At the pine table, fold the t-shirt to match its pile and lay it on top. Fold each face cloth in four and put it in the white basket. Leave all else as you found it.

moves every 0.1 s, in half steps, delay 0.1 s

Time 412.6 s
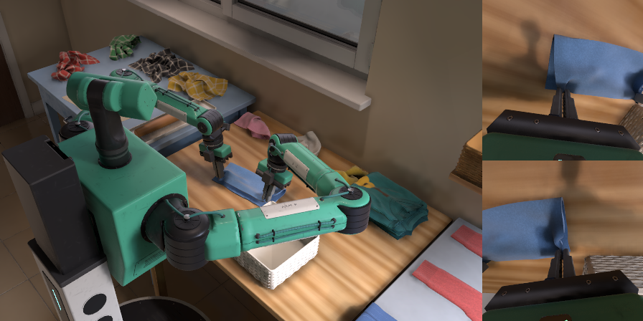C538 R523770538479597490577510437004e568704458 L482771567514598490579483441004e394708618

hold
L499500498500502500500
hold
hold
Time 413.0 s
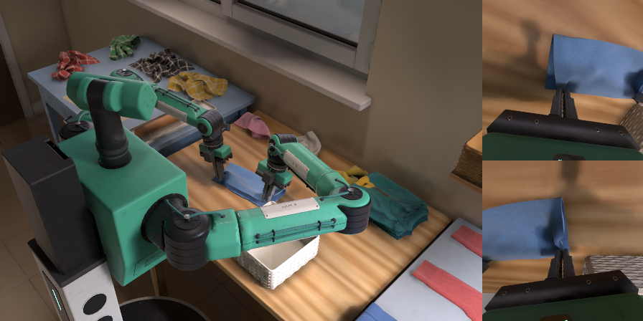C538 R523770538479597490577510437004e568704458 L482772567514598489579483441004e395708618

hold
R497500500 L497500500497500497500
R494502499501502502500 L496500501496500495500
R492504499503502503500 L494502502495502491500
R490504500504502505500 L494504502493502488500
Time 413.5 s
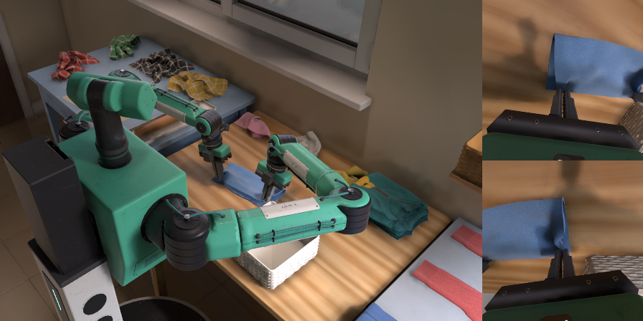C538 R522770538478597490577511437004e568704458 L482772567516598488578480441003e393708619

R490504500505502506500 L493506503490502488500
R490504500504504505500 L493506503490504488500
R492502499504502505500 L494504502491504489500
R494502499504502502500 L496502501494502492500
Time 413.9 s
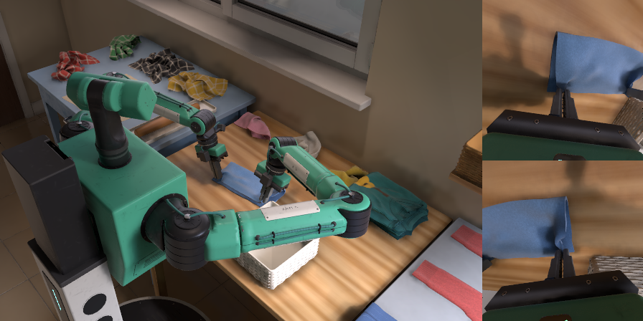C538 R521772539475596493575515435004e569706457 L481773568524595481574469441003e385711619

hold
hold
R499498498
hold
R499498498500500500540 L499500498500500500533
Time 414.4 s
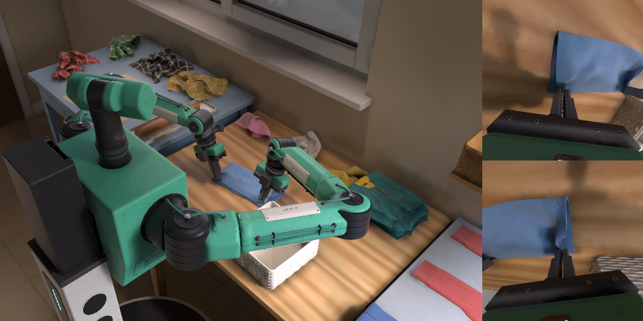C538 R520772539474596495574517435004e569707456 L480774569526594479573466441003e382712618

hold
L499498498
hold
hold
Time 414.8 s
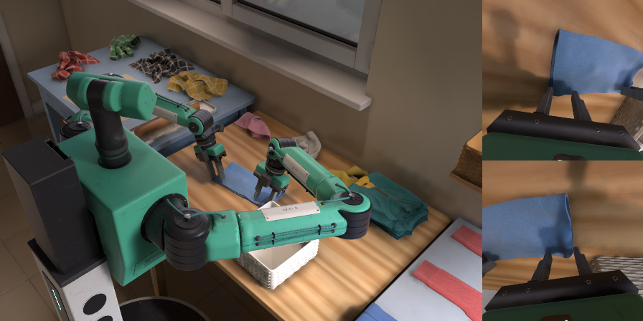C538 R520772539474596495574517435044e569707456 L480774569526594478573466441036e382712618

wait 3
R500490497 L499492498
R502482496 L496482498
R505472496 L493470501
R506468498 L491464505
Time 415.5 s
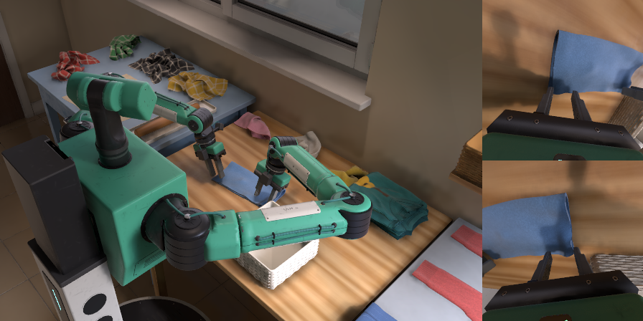C538 R520770538474596495574517435044e569706456 L480772569526594479573466441036e381712618

R506470501 L488460510e486474501
R507476502500498497500 L484458515503502500500e478474502
R508482507501498494500 L479454525
R509484511501498489500 L472452535506502501500
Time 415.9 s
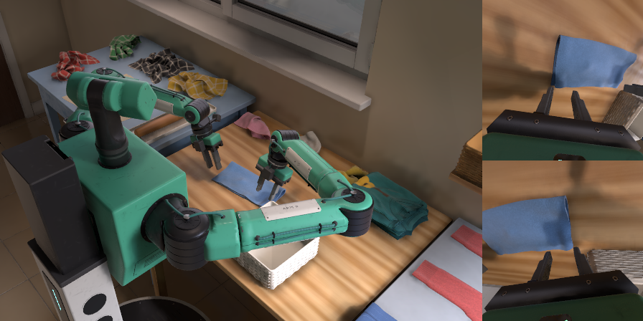C538 R522764539475597495575516436044e569703455 L477763572526594479573467440036e378707619

R513488516503500487500 L466452551507502502500
R515488519503500487500 L464450557507504502500
R515492519501498489500 L464452560507504502500
R514494517501498489500 L467456561
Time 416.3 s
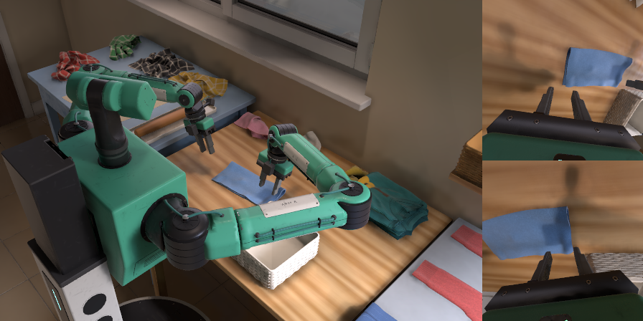C538 R525762543483599496576510436044e568700458 L470753583525595483572470437036e369703618

R511498514501500489500 L470460558506504501500
R510500512504500489500 L473464555506506501500
R510504512504500489500 L479466553504506499500e474486493
R509508511502500490500 L481468556504506499500e479486494
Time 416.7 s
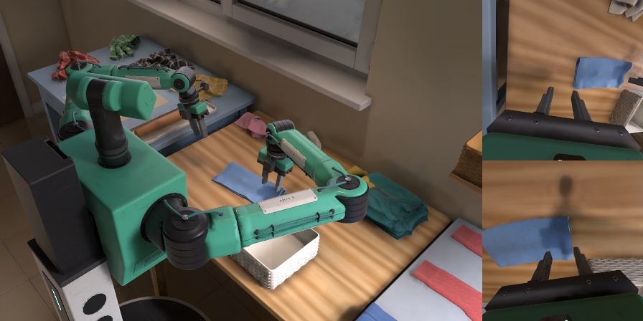C538 R527762546491600497577505437044e567698462 L464745595524596486570472434036e360700616

R509510511502500490500 L481470556504506499500
R508514509504498492500 L484474557504508499500
R505510506504498492500 L488478546
R504510502502500493500 L491486533503504500500
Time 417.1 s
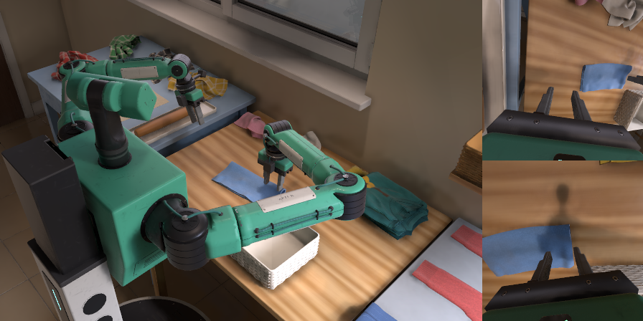C538 R529764549498600499578501437044e566698464 L461740608524596487566473430036e355698614

L495492517
hold
hold
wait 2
L502496496
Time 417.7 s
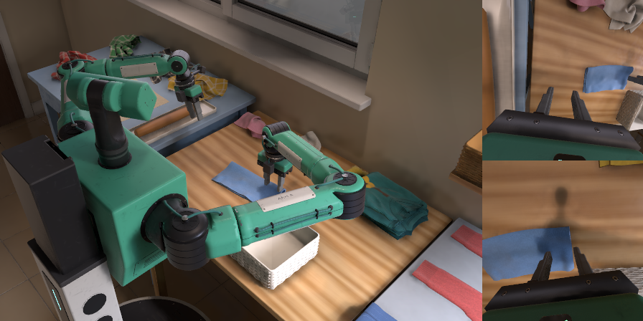C538 R530765549500600500578500437044e566698465 L460739611524596487565474429036e354698614

hold
hold
hold
R497504497
R495512497
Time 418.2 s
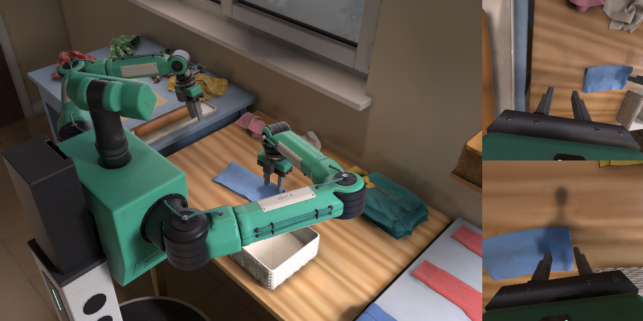C538 R530765549500600500578500437044e566698465 L460738611524596487565474429036e354698614

R492520496
R491522495
R488524494500502500500
R488526494
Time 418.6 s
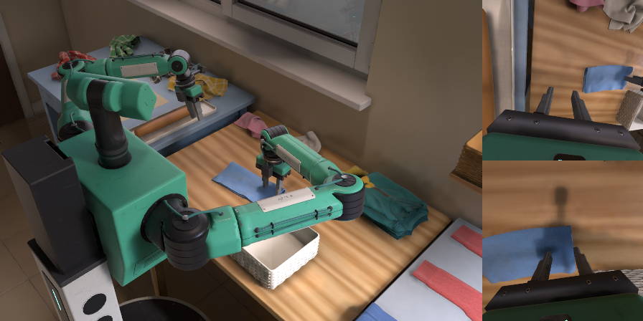C538 R528769549500600499578500437044e566700466 L460738611524596487565474429036e354698614

R489526493
R489524493e498512504
R491520495501502502500e498508504
R493514498
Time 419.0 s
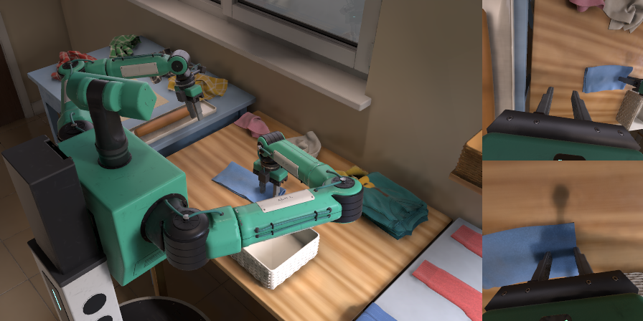C538 R526775548500600499577499436044e566703466 L460738611524596487565474429036e354697614

R496510495
hold
hold
R497508497500500500490
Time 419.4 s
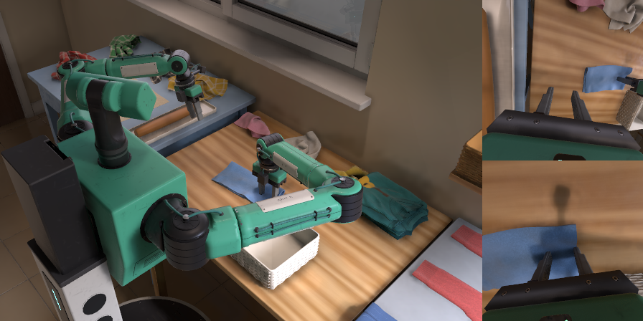C538 R525776548500600500577500436044e566703466 L460738611524596487565474429036e354697614

R497508497500500500490
R499508496500500500490
R499508496498498501490
R499508496498498501490
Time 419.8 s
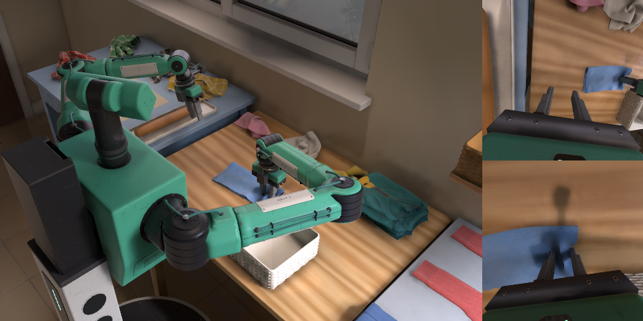C538 R525776548500600501577500436025e566703466 L460738611524596487565474429036e354698614

R499510496500500500490
R499510496500500500490
R501510494500500500491
R502510496497500500493
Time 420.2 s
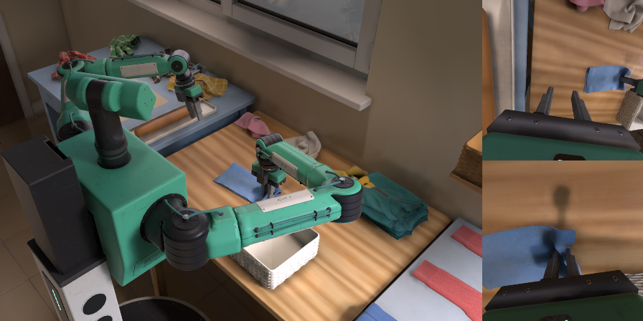C538 R525776548500600501577500436012e566703466 L460738611524596487565474429036e354698614

R502510496497500500494
R502510496500500500495
R502510496500500500495
hold
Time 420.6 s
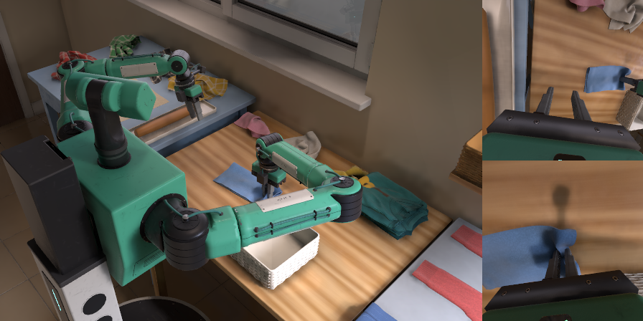C538 R525776548500600500577500436010e565703467 L460738611524596487565474429036e355698614

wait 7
R500504497
R499498498
R496488501
R493476503
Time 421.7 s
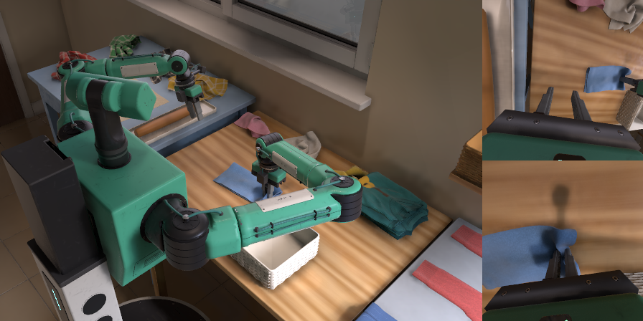C538 R525775548500600500577500436009e565703467 L460739611524596487565474429036e355698614

R487468506499500498500
R484466508497500497500
R480462514495500494500
R477458519494500492500
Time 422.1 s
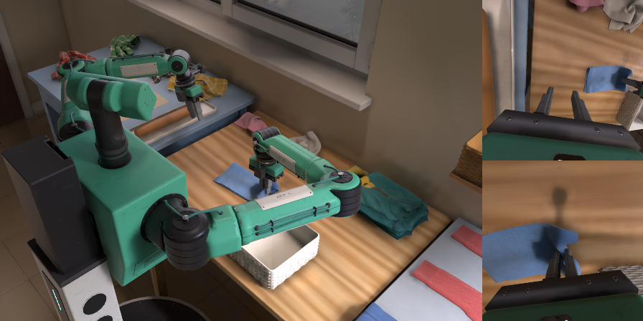C538 R522770550501600499577498436009e564700469 L460738611524596487565474429036e354698614

R474460521492500491500
R474464521492500491500
R471468521492500491500
R471472521492500491500
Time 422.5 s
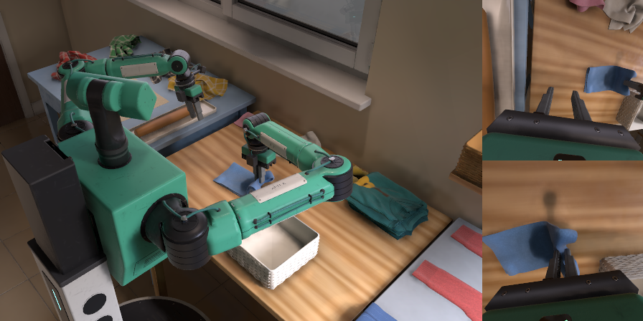C538 R517762555507600493576490436009e559694479 L460738611524596487565474429036e354697614

R471474521494498489500
R471478521494498489500
R475484517495500494500
R482488512496500495500
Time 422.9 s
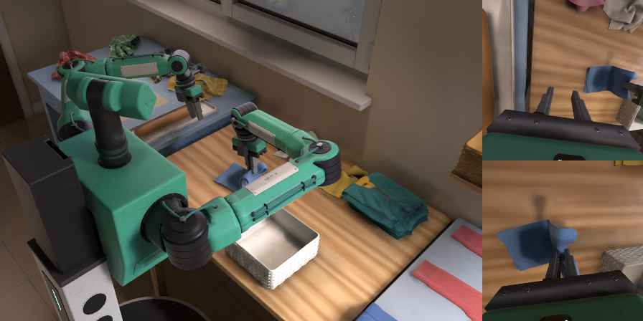C538 R511757559514598489576482437009e553690488 L460738611524596487565474429036e355697614

R491494505497500497500
hold
hold
hold
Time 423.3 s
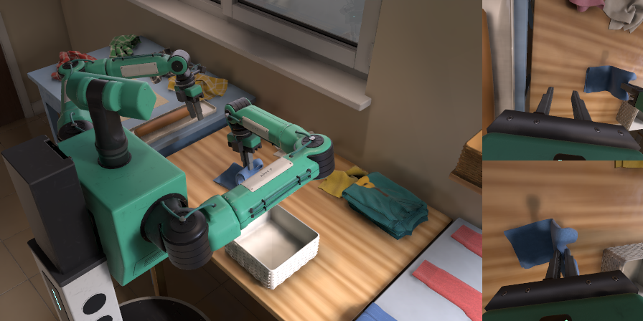C538 R508755562516598486575479437009e550689492 L460738611524596487565474429036e355697614

hold
R493504503497500497500
R485510507495500494500
R473518511492500491500
R469522515493500488500
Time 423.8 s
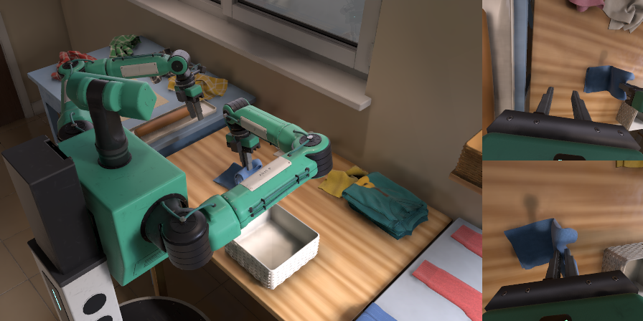C538 R507757562518597484575476438009e548689495 L460738611524596487565474429036e354697614

R467524516491500486500
R470524517490500488500
R473526517490500488500
R475528517491500489500
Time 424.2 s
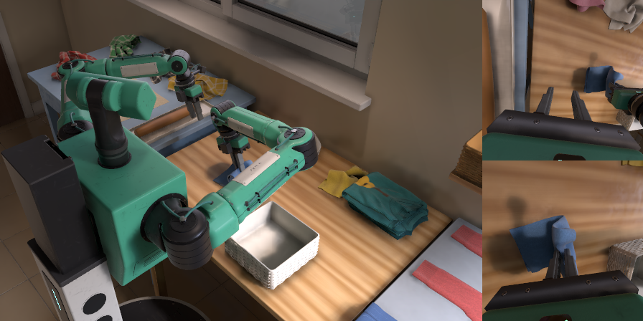C538 R501762566526594478572466440009e539692504 L460738611524596487566474429036e355697614

R475528517491500489500
R477526516493498488500
R480522514495498491500
R483518511496500495500
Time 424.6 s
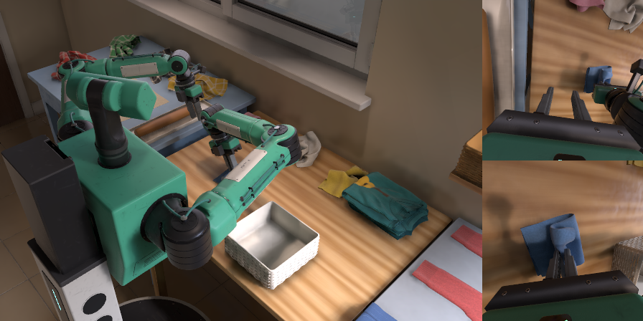C538 R495768571534590472569456442008e528695512 L460738611524596487565474429036e355697614

R489514509497500497500
R491510505
R496504501
hold
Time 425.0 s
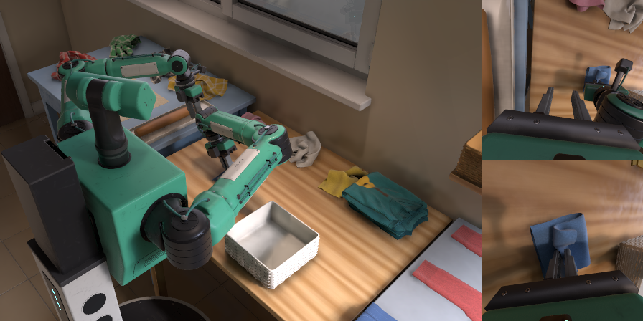C538 R493771573536588470568453444009e523698516 L460738611524596487565474429036e355697614

hold
R496500501500500500522 L499498508
R493500503 L499498521
R489500506 L499500534499500498500
R489498506 L502500540
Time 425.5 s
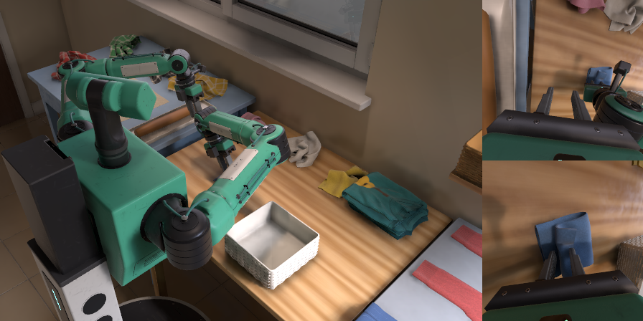C538 R492772574537588469568452444031e522698517 L460739613524596487566474429036e355698614

R488496507 L501498543499500498500
R485496510501500502500 L503498542
R482496512 L505500545499500498500
R480496514503500503500 L508502545
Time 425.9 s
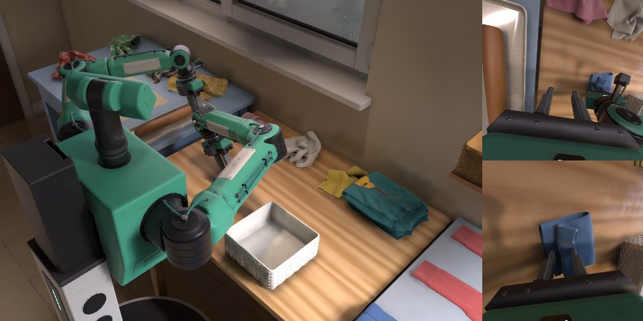C538 R489771576536588470568453444031e519698518 L460739623525596486565473429036e356698615

R480494514 L510502544499500498500
R482492512504500505500 L507500538e517498505
R488486507508500507500 L505498525e510494502
R496478501510500510500 L502498512502500499500
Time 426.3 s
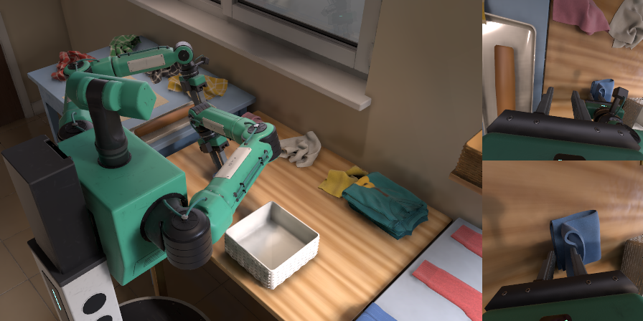C538 R485771579534589471569455443031e516699520 L462740632526595484565471429036e359699616

R503460495513500516500 L503498500
R507448492515500519500 L502498499
R511454488516502520500
R516474485516502520500
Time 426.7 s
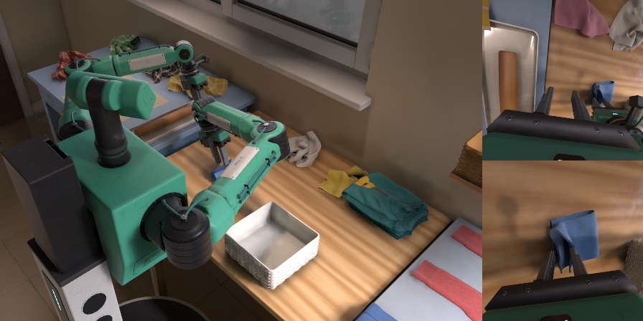C538 R485763579525595479573467440031e524695515 L462740634526595485564471429036e359698616

R528488474516500520500
R539494466515500519500
R552496456515500519500
R555498450514500517500
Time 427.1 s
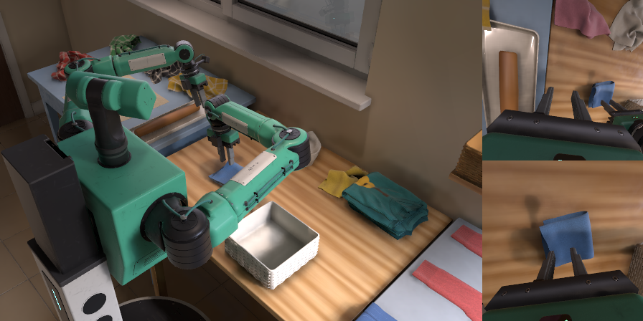C538 R491760575512599491576485436031e538694505 L462740634526595485565471429036e359698616

R552500453510500515500
R539498466507500512500
R522498480
R508498491501500502500
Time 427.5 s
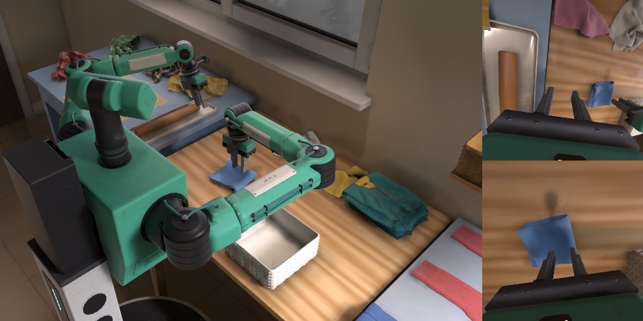C538 R501760566501600499577499436031e552697490 L462740634526595485565471429036e359698616

hold
R499498498
R500502497500500500516e498494501
R503514497504498505500e505506493
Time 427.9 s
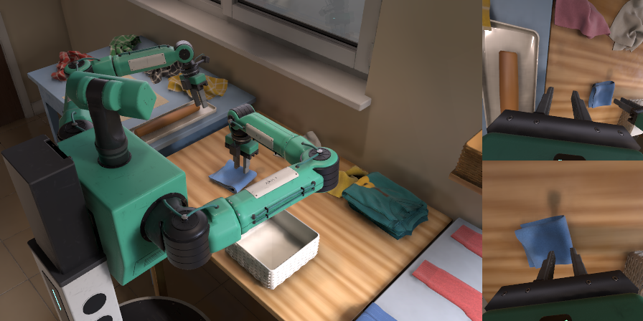C538 R502760565500600500577500436031e553697488 L462740634526595485565471429036e359698616

R504528499508494509500e511528486
R507536499509492511500 L500496497
R507536499509494511500
R504522499506496508500
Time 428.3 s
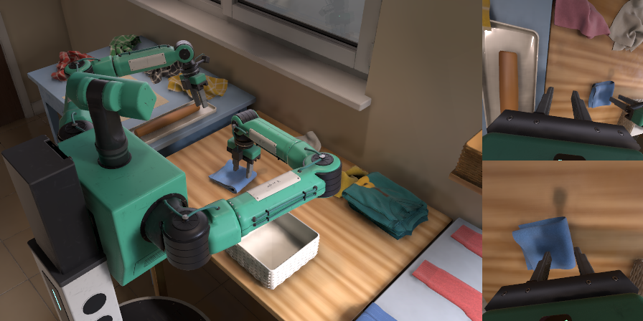C538 R503765565495600504579506439047e555701486 L462740634526595485565471429036e359698616

R502506499
hold
hold
R499504498
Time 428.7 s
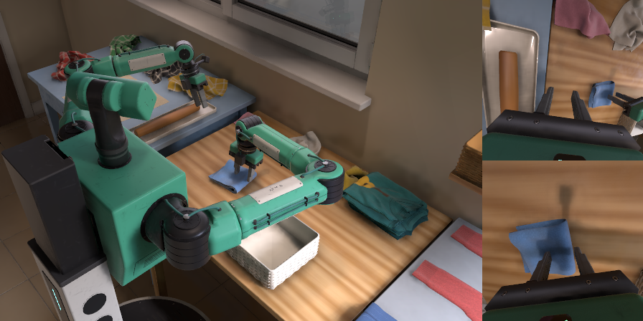C538 R504768566491599506580511440047e557703484 L462740634526595485565471429036e359698616

R499510498
R499518496
R499522496
R500524497
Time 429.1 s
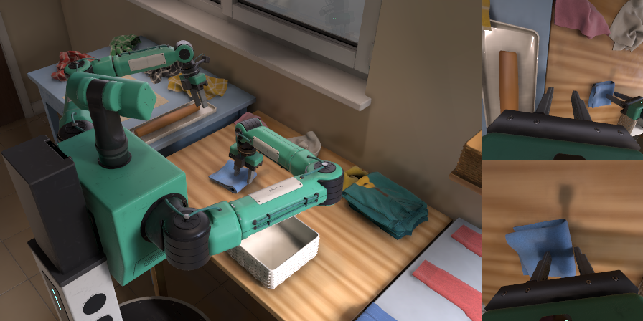C538 R503771566491599506580511440047e557705484 L462740634526595485565471429036e359698616

R502522499
R500518497
R499514498
hold
